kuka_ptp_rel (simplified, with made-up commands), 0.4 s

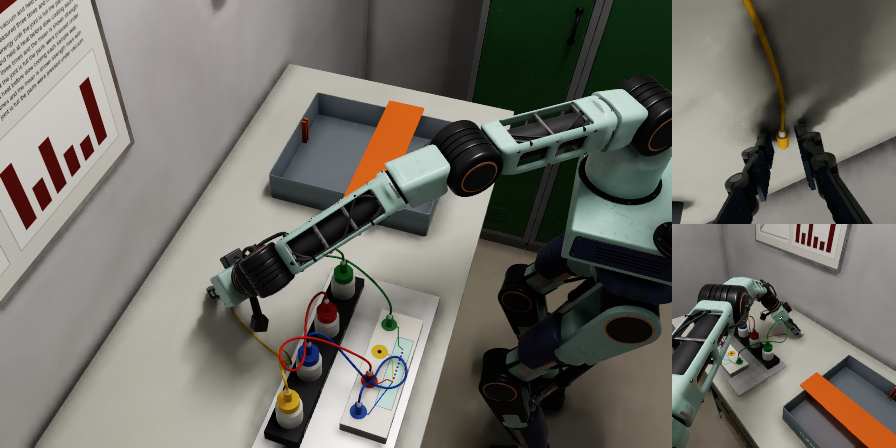R joints -43 80 -2 36 -40 60 -86, 688 374 24, 52 -32 -79, 52 85 0, 28. Torso joints 380. Base. Camera 218 1066 1105, 22 -63 -74, -94 -33 0

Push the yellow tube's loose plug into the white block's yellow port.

PTP_REL {A1 -0.04, A2 -0.21, A3 -0.11, A4 0.67, A5 -0.14, A6 -0.52, A7 0.14}
GRIP(0.4)
